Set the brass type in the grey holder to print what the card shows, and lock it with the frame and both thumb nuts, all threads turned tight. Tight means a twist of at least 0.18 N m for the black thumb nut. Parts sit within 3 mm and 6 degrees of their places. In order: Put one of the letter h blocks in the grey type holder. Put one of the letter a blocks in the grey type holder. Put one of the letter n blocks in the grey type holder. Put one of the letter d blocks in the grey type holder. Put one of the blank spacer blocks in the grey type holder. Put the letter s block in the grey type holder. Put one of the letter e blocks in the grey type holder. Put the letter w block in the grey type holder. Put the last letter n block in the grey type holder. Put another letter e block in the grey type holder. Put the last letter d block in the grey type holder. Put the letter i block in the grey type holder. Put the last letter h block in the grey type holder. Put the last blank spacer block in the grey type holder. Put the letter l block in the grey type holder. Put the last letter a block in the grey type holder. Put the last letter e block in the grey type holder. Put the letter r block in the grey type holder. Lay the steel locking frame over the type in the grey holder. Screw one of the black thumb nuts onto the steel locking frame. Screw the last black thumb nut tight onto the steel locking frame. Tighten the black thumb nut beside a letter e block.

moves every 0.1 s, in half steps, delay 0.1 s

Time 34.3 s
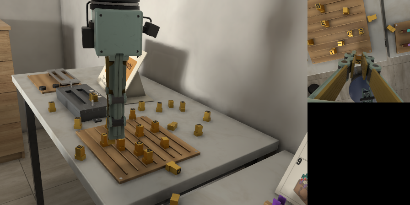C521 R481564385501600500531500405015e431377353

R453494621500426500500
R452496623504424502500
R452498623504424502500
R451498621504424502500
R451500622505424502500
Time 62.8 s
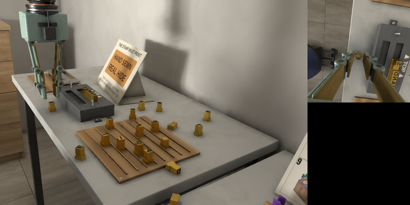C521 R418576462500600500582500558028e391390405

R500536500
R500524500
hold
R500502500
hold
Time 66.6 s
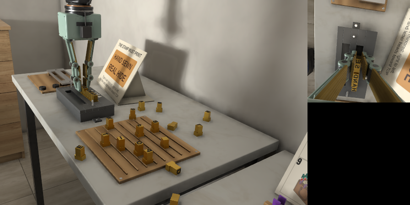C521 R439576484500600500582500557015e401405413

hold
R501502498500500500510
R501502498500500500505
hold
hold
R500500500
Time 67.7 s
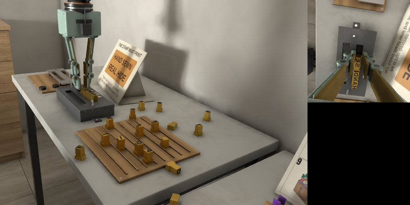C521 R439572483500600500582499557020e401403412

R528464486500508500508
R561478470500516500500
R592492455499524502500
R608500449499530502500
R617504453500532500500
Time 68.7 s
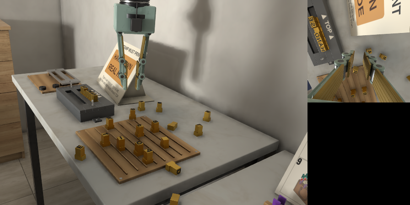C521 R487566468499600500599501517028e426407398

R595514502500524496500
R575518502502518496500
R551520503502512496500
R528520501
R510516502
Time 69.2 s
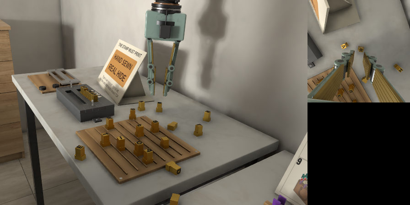C521 R508571467498600499600502499028e439421397

hold
R499502502
R499500502501502498500
hold
hold
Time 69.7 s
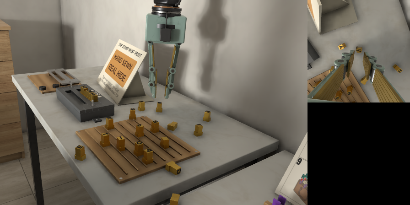C521 R508572468500600500600500499028e440422398

R499514508
R500530515
R500544515500498500500
R499546508
R500536504501500498500
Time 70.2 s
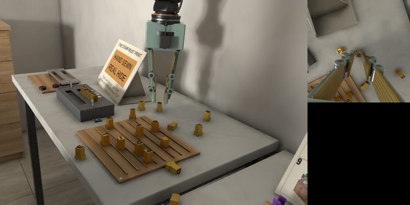C521 R508579470499600500600501499028e441427400

R500524500
R500510500
hold
hold
R500500500500500500472
hold
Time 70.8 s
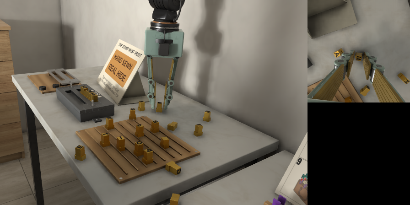C521 R508583471500600500600500499028e442430401

hold
hold
hold
hold
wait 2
R499482497500502500500
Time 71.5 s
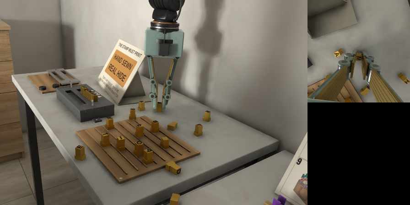C521 R508583471500600500600500499015e442430401

R498468490500506500500
R491468472500520500500
R485486454502534501500
R485506454502532501500
R488522467499524502500
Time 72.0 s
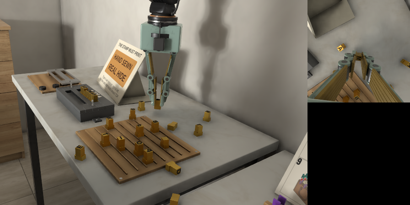C521 R506578464501600502598499481015e440422397

R496530485497512503500
R500522496
R500508500
hold
hold
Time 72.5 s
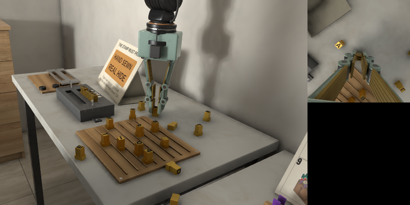C521 R505583461500600500597500474015e441423397

R500502500
hold
hold
R500502500500500500513
hold
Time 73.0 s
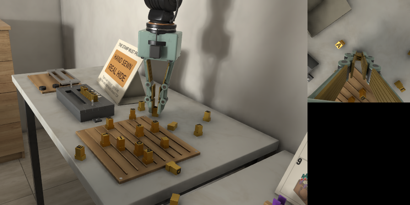C521 R505583461500600500597500474015e441423397

hold
hold
R500492500
R500482500
R499472497
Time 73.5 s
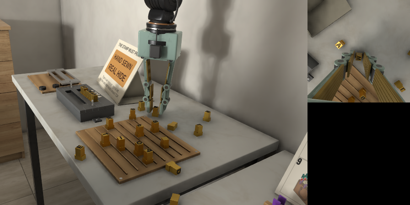C521 R505583461500600500597500474028e441422396

R497466492
R497470488
R497482488
R500494491
hold
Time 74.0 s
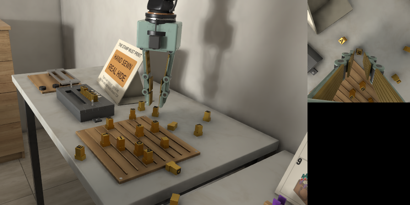C521 R504576458500600501597500474028e439417394

hold
hold
R500506509
R504514517498498499500
R504526515
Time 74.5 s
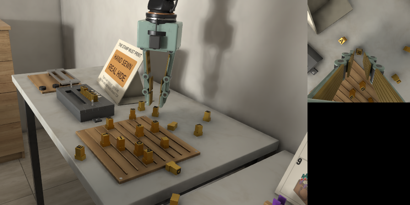C521 R504577459500600500597500474028e440417394

R501532507
R500530500
R500518500
R500508500
hold
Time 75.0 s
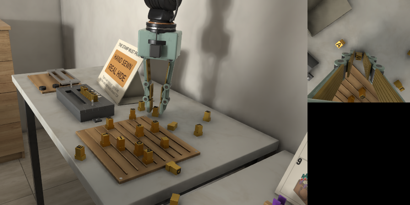C521 R505583460500600500597500475028e441423397

hold
R500498500500500500472
hold
R500500500
hold
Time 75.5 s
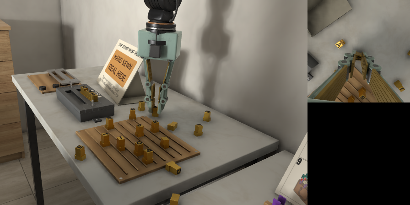C521 R505583461500600500597500475015e441423397

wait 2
R500486500
R500474500
R500470500502500501500
R500480500502502501500
R500504500
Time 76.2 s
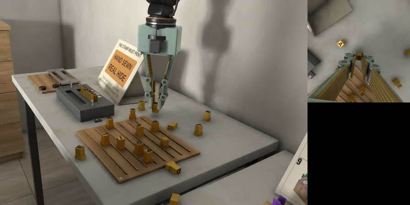C521 R505579461500600500597500475015e440420396

R500526500
R502532501
R500518500
R500506500
hold
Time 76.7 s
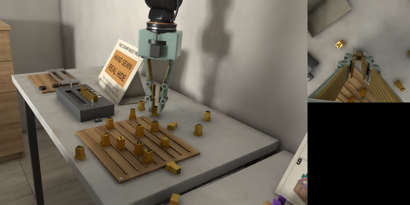C521 R505583461500600500597500474015e441422396

hold
R500502500500500500513
hold
hold
hold
hold
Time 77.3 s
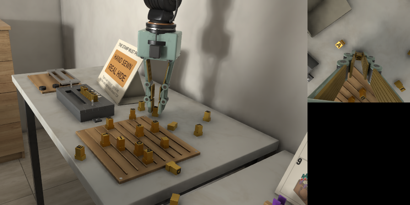C521 R505583461500600501597500474025e441422397

hold
R500494500
R500482500
R499472497
R499466493
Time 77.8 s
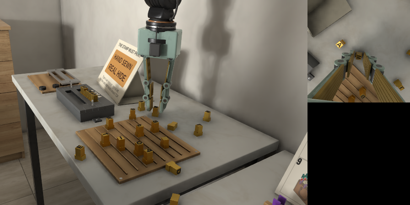C521 R505581461500600501597500474028e441421396

R497472488
R497482488
R497494492497500501500
R500498496
hold
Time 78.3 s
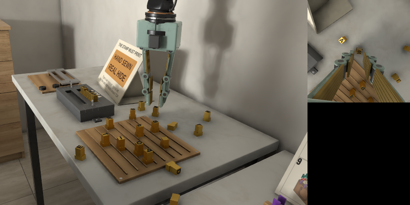C521 R504576458500600500597500474028e439416394

hold
hold
R502506510
R505514518
R504528515
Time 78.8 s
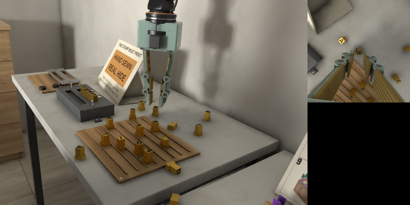C521 R505576459500600500597500474028e439417394

R501534507
R499528502
R499516502
R500508500
hold
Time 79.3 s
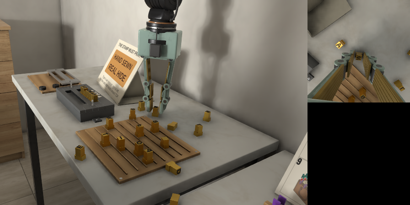C521 R505583461500600500597500474028e441423397

hold
R500498500500500500472
R500500500
hold
hold
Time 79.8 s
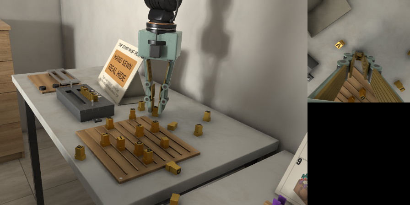C521 R505583461500600500597500474015e441423397

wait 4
R500486500
R500472500
R500468500
R500480500502500501500
R500506500
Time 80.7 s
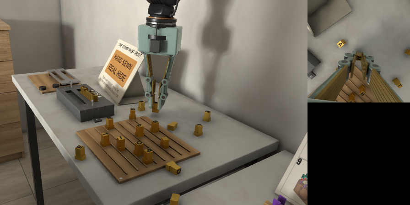C521 R505579461500600500597500474015e440420396

R500526500
R502532501
R500518500501500498500
R500506500
hold
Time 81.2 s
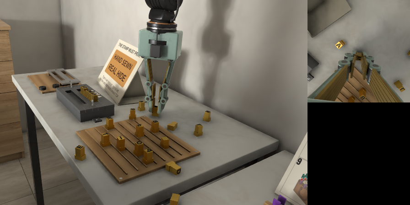C521 R505583461500600500597500474015e441423397

hold
hold
R500502500500500500513
hold
hold
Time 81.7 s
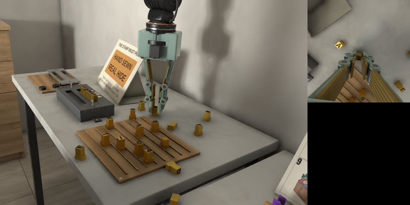C521 R505583461500600501597500474015e441422397

hold
R500498500
R500488500
R501476498
R498468495
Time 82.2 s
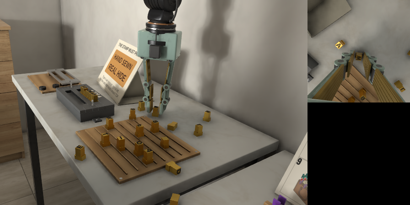C521 R505583461500600501597500474028e441422396

R498466490
R497476488497500501500
R497488488
hold
hold
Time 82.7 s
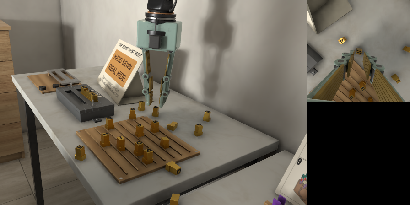C521 R504576458500600500597500474028e439416394

hold
hold
R503506508
R506514516
R504526515
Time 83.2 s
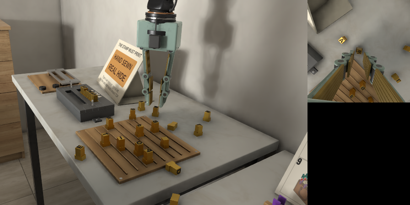C521 R504576459500600500597500474028e439417394

R501532507
R501530503
R502518501
R500506500
hold
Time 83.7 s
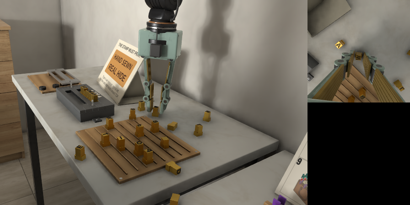C521 R505583461500600499597500474028e441423397

hold
R498500499500500500472
hold
hold
hold
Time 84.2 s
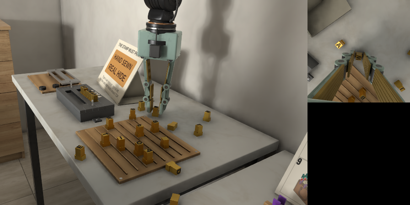C521 R505583461500600500597500474022e441423397

hold
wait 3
R500486500
R500474500
R500470500
R500482500502500501500
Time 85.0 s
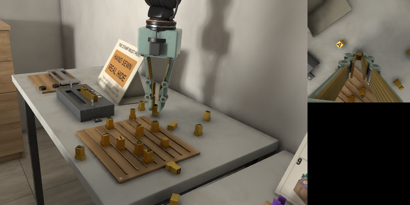C521 R505580461500600500597500474015e440421396

R500504500
R501524498
R500530500
R500520500
R500508500
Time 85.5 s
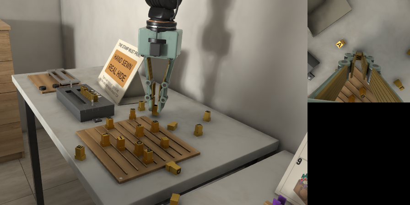C521 R505582460500600500597501474015e441422396

hold
hold
R500502500500500500513
hold
hold
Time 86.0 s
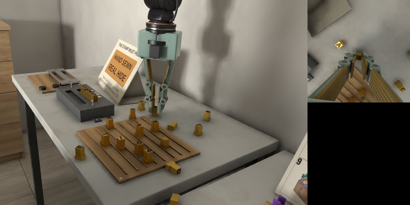C521 R505583461500600501597500474015e441422396

hold
hold
hold
R500494500
R500484500
R499472497
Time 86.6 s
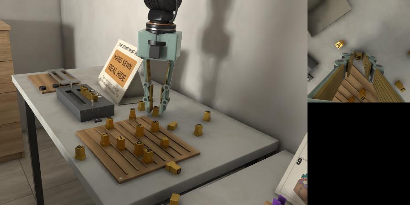C521 R505583460500600501597500474028e441422396

R499466493
R499470488
R497482488497500501500
R497494492
hold
